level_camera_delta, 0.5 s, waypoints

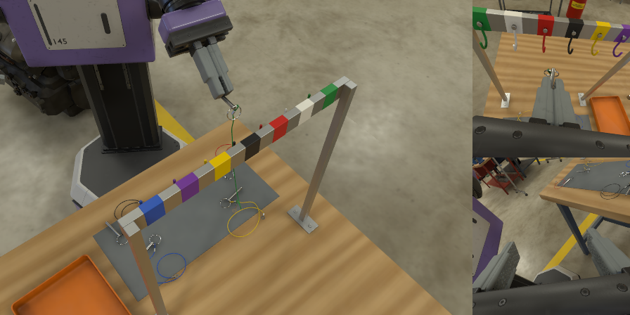R -481 641 607, 91 39 14, 2 29 -96, 94. L -5 431 449, 43 54 -73, -86 0 -51, 4. Camera 817, 3 80 60, 100 -4 0

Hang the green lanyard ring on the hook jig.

R500500500500500500500 L517468492499500499496
